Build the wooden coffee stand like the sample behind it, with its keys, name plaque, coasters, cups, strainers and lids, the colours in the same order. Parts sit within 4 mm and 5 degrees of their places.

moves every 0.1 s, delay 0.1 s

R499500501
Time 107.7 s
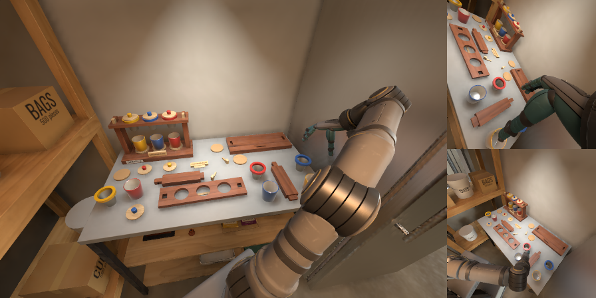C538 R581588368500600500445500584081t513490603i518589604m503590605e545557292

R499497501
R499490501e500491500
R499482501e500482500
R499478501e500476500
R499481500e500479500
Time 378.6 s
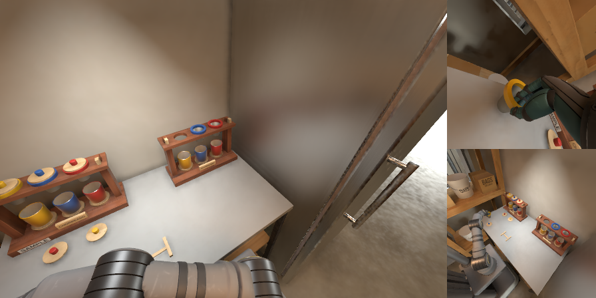C539 R355661262484599500401484507008t513527605i520546606m505548606e459586272

Rt501515495i498495497m499495497
Rt502516494i498493497m499494497
Ri498492497m499493497
hold
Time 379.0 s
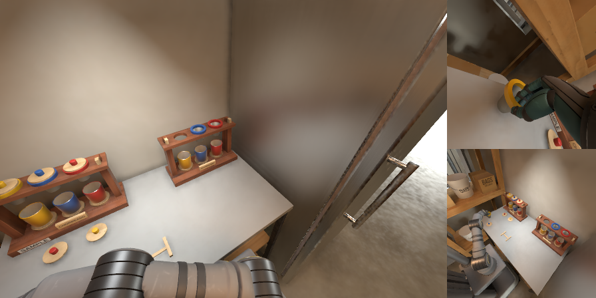C539 R355661262484599500401484507006t513529604i520547605m505548605e459586272

hold
R502489503
R504477506500502499500
R510464518500505499500
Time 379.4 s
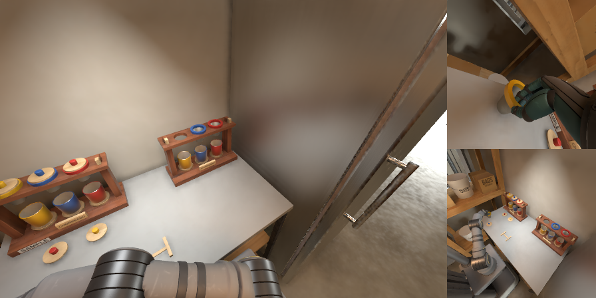C539 R355658263484599501401484507006t513529604i520547606m505548605e460585272

R518457530500508499500
R524454541500509499500
R528455548500510498500
R530457552501510498500
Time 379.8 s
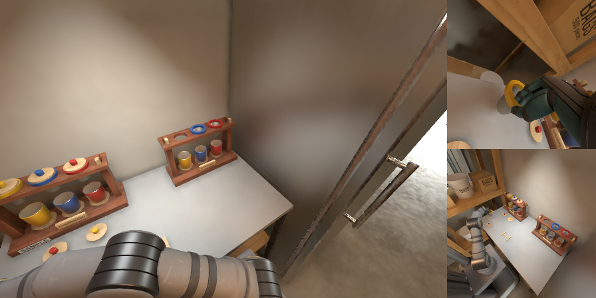C539 R361645274486599502402486516006t513529604i520547606m505548605e468574276

R532459553501510497500
R533460554501509497500
R533462554500509497500
R533463555500509497500t501513496i499491497
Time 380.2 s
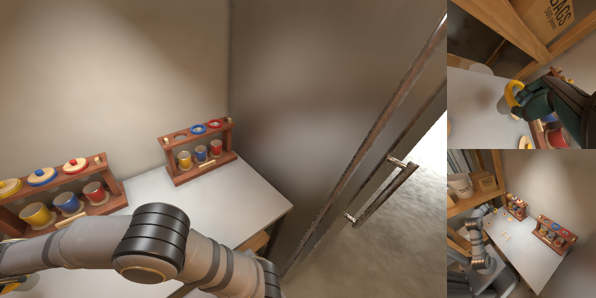C539 R372632291489599504404488526006t513529604i520547606m505548605e478564281

R533464555500509497500
R534465556500510496500
R535466556500510496500
R535467556500510497500
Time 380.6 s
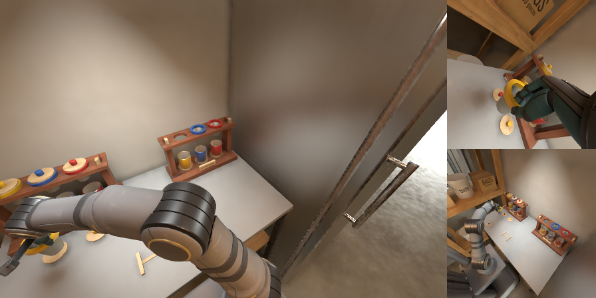C539 R383621309493600505407492536006t513528604i521546606m505548605e487559285

R535467557500510498500
R536468557500510498500
R536469557500510498500
R537471558500510499500
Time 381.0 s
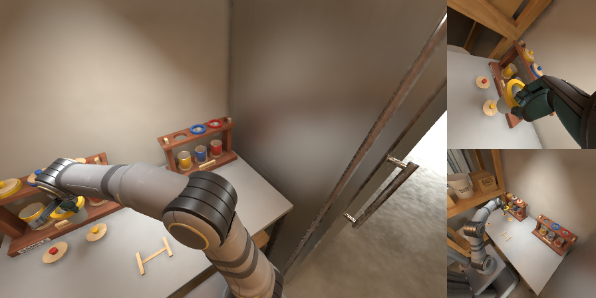C539 R394610327496600505412494546006t512528604i521546606m505548605e494557287

R537472558500510500500
R537473559500510500500
R537474559501510501500
R538476559501510501500
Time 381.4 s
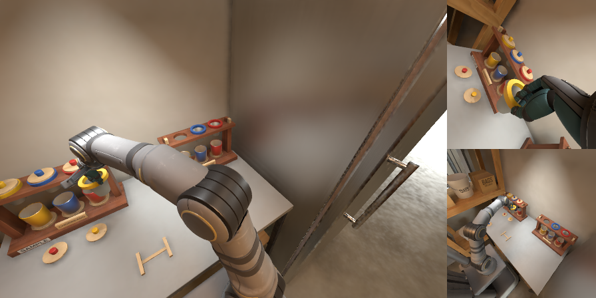C539 R406602346496600506417494556006t512528604i521546606m505548605e498556290

R538477559501510502500
R539478559501510503500
R539480560501510503500
R539482560502511503500
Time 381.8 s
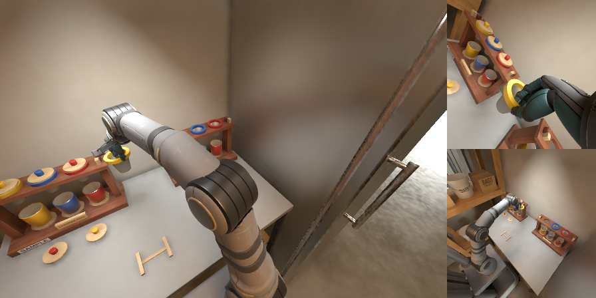C539 R418594364494600507424491565006t512528604i521546606m505548605e499556293

R539484561502511503500
R539486561502511503500t502515495
R539488562502510503500
R538491562502510502500
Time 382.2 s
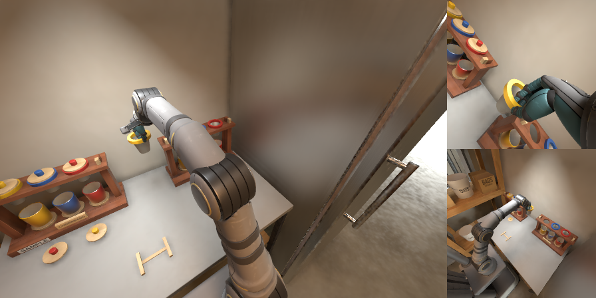C539 R430590384492599510433488573006t513528604i521546606m505548605e499558300

R538494562502510502500
R538499563502510501500
R537505562502510501500
R535515559501508501500
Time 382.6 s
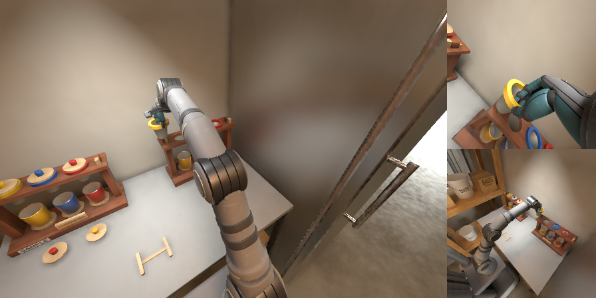C539 R442589404492599512442485580006t513528604i521546606m505548605e498565311

R531523554501506501500
R523530540
R515531525
R507523511
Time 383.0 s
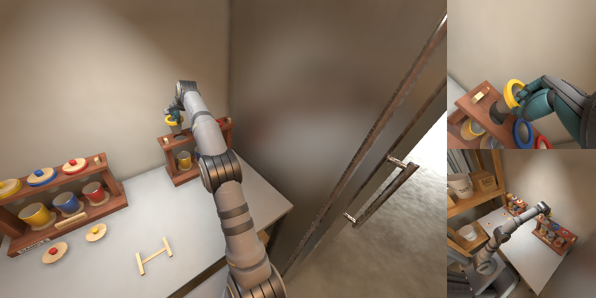C539 R451597419492599513446485583006t513528604i521546606m505548605e498573321

hold
hold
Ri497491496
hold
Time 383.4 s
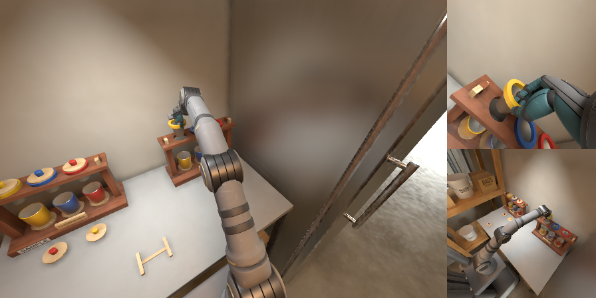C539 R451601420492599513446484583006t513528604i520546606m505548605e499573321

hold
hold
hold
R500499499
hold
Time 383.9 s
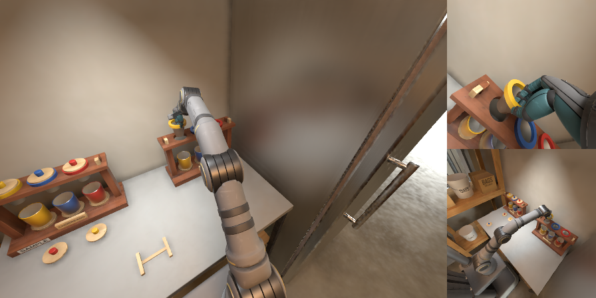C539 R451601420492599513446484583006t512528604i519546605m505547605e499573321

hold
hold
R500504500
R501509499
R501515499
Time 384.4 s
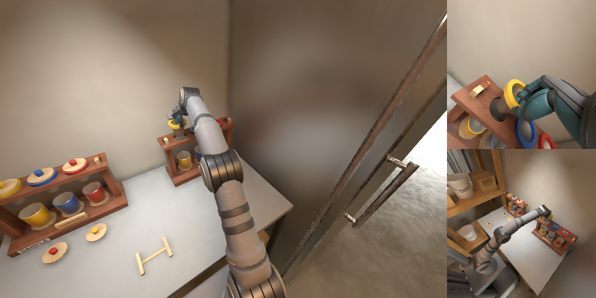C539 R451601419492599513446484583006t512528604i519546605m505547605e499572321

R501518499
R501521499
R501522499
R502523498
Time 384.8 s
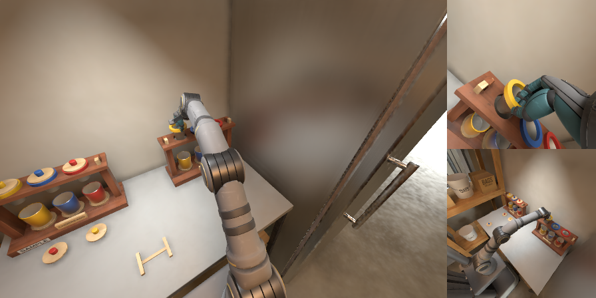C539 R451607419492599513446484583006t512528604i519546605m505547605e500571319

R502522498
R501519499
R500515500
R500511500
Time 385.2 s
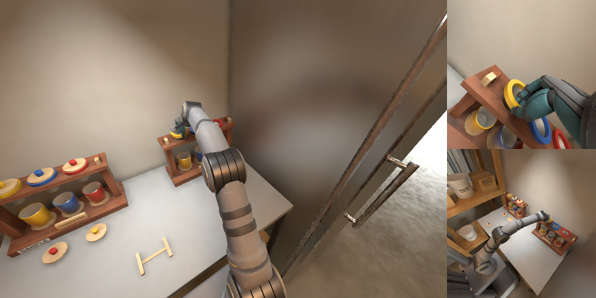C539 R452614419492599513446484583006t512528604i519546605m505547605e500570319

R500509500
R501506500
R501504500
hold
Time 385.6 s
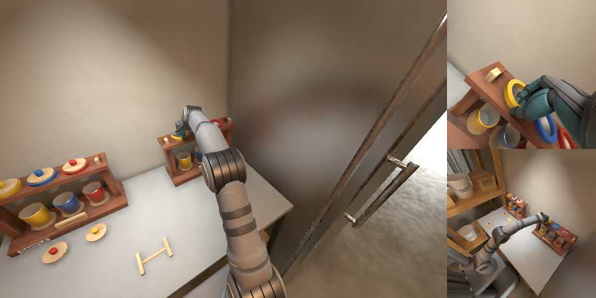C539 R452617419492599513446484583006t512528604i519546605m505547605e500570319

hold
R500500500
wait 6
R500501500t501508498i499496499m500496499
Rt501500500i500499500m500499500
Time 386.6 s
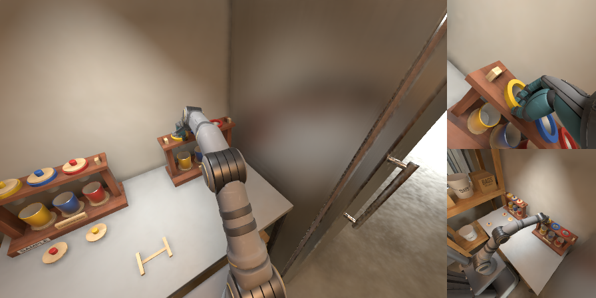C539 R452617418492599513446484583006t512528604i519547605m505548605e500570319

Rt500499500i500501500m500501500
Rt500498500i500501499m500502499
R501501500500500499500t500497500i500502499m500502499
Rt500496500i500502500m500503500
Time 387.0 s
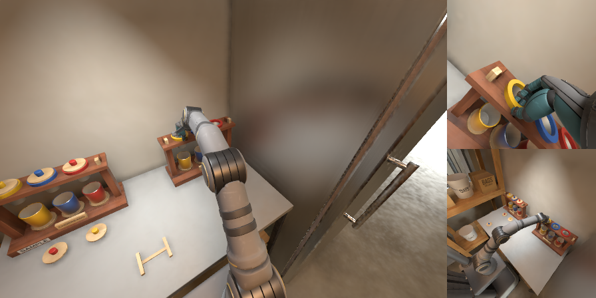C539 R452617418492599513446484583009t512528604i519549605m505550605e500570319

Rt500489500i500511500m500510500
Rt500486500i500512500m500510500
Rt501485501i500509500
R500500501t501493501
